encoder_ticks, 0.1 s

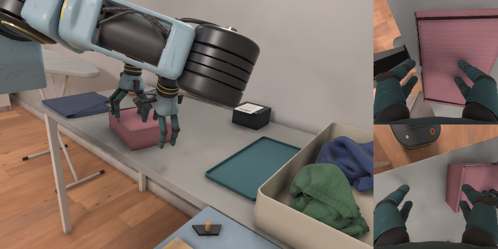R joints 59 64 -78 125 75 -65 -16, 389 -149 95, 9 33 -94, 24 91 34, 98, tips 19 -57 131, 19 57 131, -19 58 131, -19 -57 131. L joints 94 17 -114 92 101 -72 -125, 422 40 89, -14 3 -99, 96 -25 -14, 78, tips 19 48 130, 19 -46 131, -19 -46 131, -19 47 130. Torso joints 706. Base. Camera -97 -676 404, 70 60 -38, 67 -74 5
2715,2778,1157,3470,2900,1310,1863,98,19,-57,131,19,57,131,-19,58,131,-19,-57,131,3119,2246,756,3089,3195,1229,630,78,19,48,130,19,-46,131,-19,-46,131,-19,47,130,706,0,0,2048

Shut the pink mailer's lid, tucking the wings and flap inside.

2716,2777,1158,3469,2901,1309,1862,98,19,-57,132,19,57,131,-19,57,131,-19,-58,131,3109,2241,755,3076,3204,1226,619,73,18,43,131,19,-46,131,-19,-46,131,-19,46,131,705,0,0,2048
